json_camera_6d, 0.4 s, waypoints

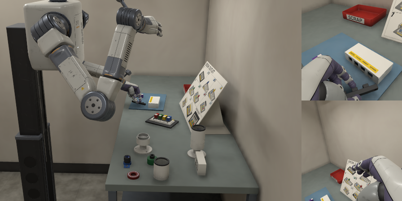R -32 -273 1352, -21 33 92, 85 -41 33, 96, tips 15 -12 123, 21 106 124, 4 106 125, -13 107 122, -28 104 102. L -71 3 1911, 41 91 6, -51 29 -81, 5, tips 16 -33 123, 16 -61 124, 7 -44 66, -10 -42 59, -21 -41 53. Base. Camera 700, 2 -94 -34
{"right": {"position": [-0.032, -0.273, 1.352], "rotation": [-0.486, -0.852, 0.195, 0.850, -0.408, 0.335], "gripper": 0.096, "thumb": [0.015, -0.012, 0.123], "index": [0.021, 0.106, 0.124], "middle": [0.004, 0.106, 0.125], "ring": [-0.013, 0.107, 0.122], "little": [-0.028, 0.104, 0.102]}, "left": {"position": [-0.071, 0.003, 1.911], "rotation": [0.753, -0.306, -0.583, -0.511, 0.286, -0.810], "gripper": 0.005, "thumb": [0.016, -0.033, 0.123], "index": [0.016, -0.061, 0.124], "middle": [0.007, -0.044, 0.066], "ring": [-0.010, -0.042, 0.059], "little": [-0.021, -0.041, 0.053]}, "base": [0.000, 0.000, 0.000]}

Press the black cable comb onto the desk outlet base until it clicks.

{"right": {"position": [-0.032, -0.273, 1.351], "rotation": [-0.486, -0.852, 0.194, 0.849, -0.408, 0.334], "gripper": 0.096, "thumb": [0.015, -0.012, 0.123], "index": [0.021, 0.106, 0.124], "middle": [0.004, 0.106, 0.125], "ring": [-0.013, 0.107, 0.122], "little": [-0.028, 0.104, 0.102]}, "left": {"position": [-0.066, 0.009, 1.832], "rotation": [0.695, -0.283, -0.660, -0.603, 0.270, -0.751], "gripper": 0.002, "thumb": [0.016, -0.035, 0.123], "index": [0.016, -0.060, 0.124], "middle": [0.007, -0.044, 0.068], "ring": [-0.010, -0.041, 0.059], "little": [-0.021, -0.040, 0.054]}, "base": [0.000, 0.000, 0.000]}
